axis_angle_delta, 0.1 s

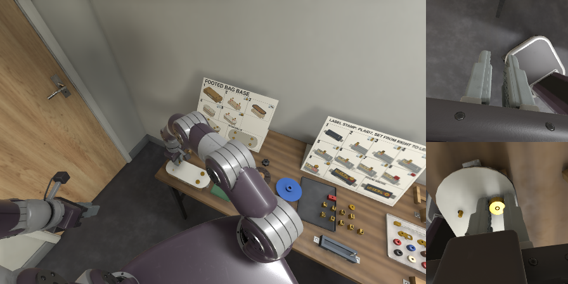R 542 -62 58, 0 -1 -100, 59 -81 0, 19. L 331 246 294, 30 -27 -92, -67 -74 -1, 18. Base. Head -23 53. Camera 11 -28 884, 56 -24 -80, -39 -92 0

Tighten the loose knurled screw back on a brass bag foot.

right position: 0.0 0.0 0.0; rotation: 0.00 0.00 -1.00 24.9; gripper: 0.0
left position: 0.0 0.0 0.0; rotation: 1.00 0.02 0.03 0.1
base: 0.0 0.0 0.0
